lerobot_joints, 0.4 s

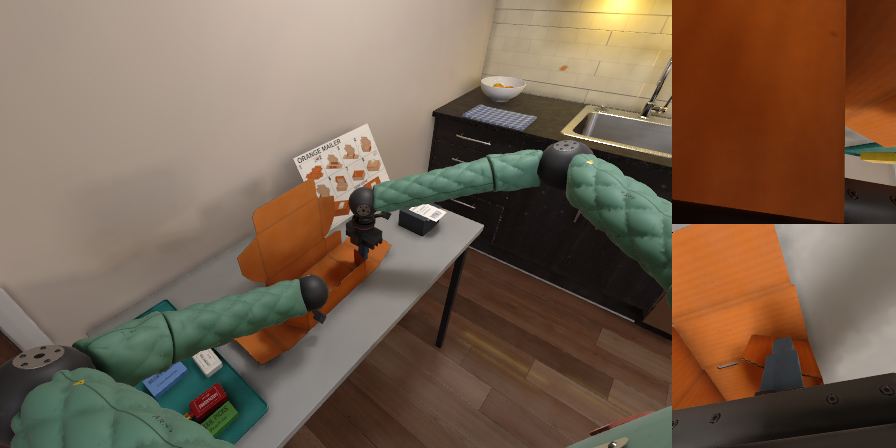R joints 90 27 -106 88 91 -74 -50, 844 -60 60, -1 0 -100, -94 -35 1, 0. L joints 89 45 -115 113 -149 76 -70, 806 235 39, 66 27 -70, -38 92 0, 2. Torso joints 671. Base. Camera 130 330 816, 73 -31 -61, -41 -91 -4
{"right_j1.pos": 90.3, "right_j2.pos": 27.3, "right_j3.pos": -106.1, "right_j4.pos": 87.9, "right_j5.pos": 90.9, "right_j6.pos": -74.2, "right_j7.pos": -50.1, "right_grip.pos": 0, "left_j1.pos": 88.7, "left_j2.pos": 44.6, "left_j3.pos": -115.0, "left_j4.pos": 113.1, "left_j5.pos": -149.0, "left_j6.pos": 76.2, "left_j7.pos": -70.4, "left_grip.pos": 2, "t1.pos": 671.5, "forward.pos": 0.0, "left.pos": 0.0, "turn_left.pos": 0.0}

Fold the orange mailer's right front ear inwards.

{"right_j1.pos": 90.4, "right_j2.pos": 23.7, "right_j3.pos": -106.2, "right_j4.pos": 92.3, "right_j5.pos": 89.2, "right_j6.pos": -73.8, "right_j7.pos": -41.9, "right_grip.pos": 0, "left_j1.pos": 88.4, "left_j2.pos": 44.5, "left_j3.pos": -115.1, "left_j4.pos": 112.6, "left_j5.pos": -148.3, "left_j6.pos": 75.3, "left_j7.pos": -70.9, "left_grip.pos": 0, "t1.pos": 673.2, "forward.pos": 0.0, "left.pos": -0.1, "turn_left.pos": -0.1}
